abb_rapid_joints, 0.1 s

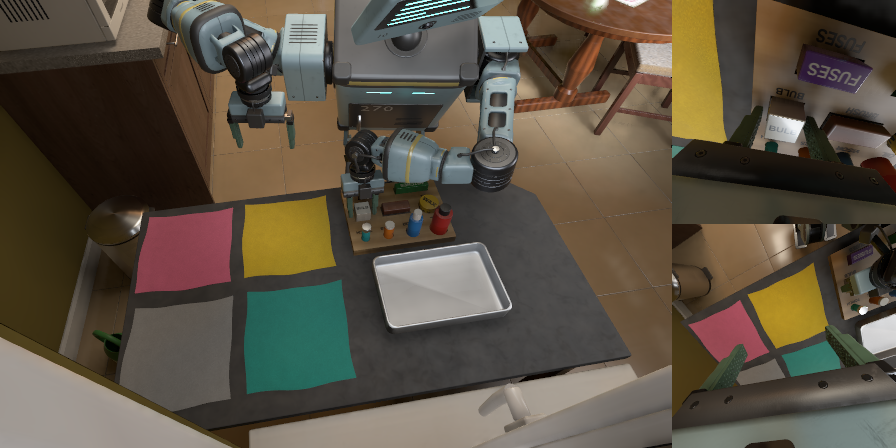R joints 22 120 37 125 -54 90 -132, 370 -320 312, 0 0 -100, 0 100 0, 110. L joints 118 -5 -100 108 70 -90 126, 358 -86 44, 22 4 -97, -19 98 0, 58. Torso joints 297. Base. Camera 1035 -124 925, -58 -3 -81, -4 100 -1
T_ROB_R: MoveAbsJ [21.6,120.3,36.6,124.7,-53.6,89.5,-132.4], vmax, fine, tool0;
T_ROB_R: g_MoveTo 110.0;
T_ROB_L: MoveAbsJ [117.6,-4.7,-100.3,108.1,70.3,-90.2,125.7], vmax, fine, tool0;
T_ROB_L: g_MoveTo 57.7;
Set_torso [297.3];
Set_base [0.0,0.0,0.0];

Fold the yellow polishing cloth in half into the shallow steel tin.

T_ROB_L: MoveAbsJ [118.2,-4.7,-99.4,108.6,71.1,-90.9,125.9], vmax, fine, tool0;
Set_base [-0.2,-0.2,0.0];
